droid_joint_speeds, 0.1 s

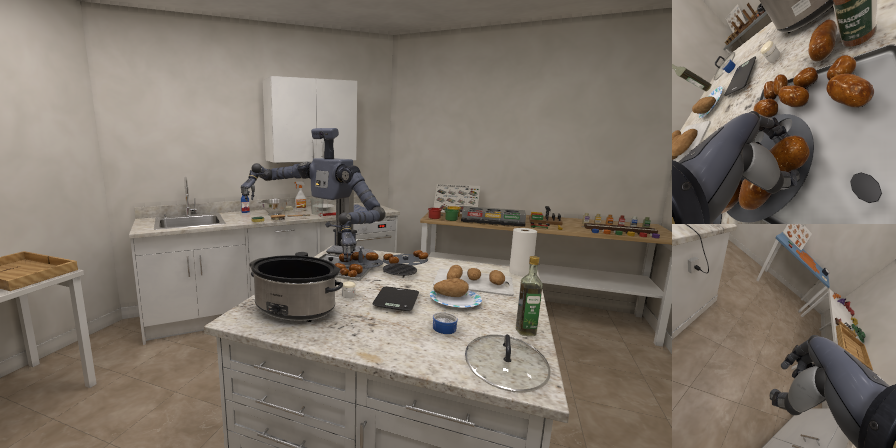R joints 64 69 -54 117 69 -72 30, 520 -290 288, 0 -1 -100, 97 26 0, 22, tips 15 21 124, 15 73 126, 7 43 74, -10 40 66, -21 39 59. L joints -5 45 7 99 14 -75 59, 452 545 47, 0 0 -100, -57 -82 0, 47, tips 14 -15 125, 24 -76 126, 6 -77 126, -10 -43 56, -22 -41 51. Torso joints 866. Base. Camera 1972 1981 715, -69 -69 -22, -71 71 0

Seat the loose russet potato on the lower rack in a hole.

[0.00, -0.01, 0.00, 0.00, 0.00, -0.01, 0.00, 0.77, 0.000, 0.000, 0.000, 0.000, 0.000, 0.000, 0.000, 0.000, 0.000, 0.000, 0.000, 0.000, 0.000, 0.000, 0.000, 0.00, 0.00, 0.00, -0.01, 0.00, 0.00, 0.00, 0.44, 0.000, 0.000, 0.000, -0.001, -0.021, 0.000, 0.000, -0.009, -0.001, 0.001, 0.012, 0.021, -0.005, -0.005, 0.030, 0.000, 0.000, 0.000, 0.00]
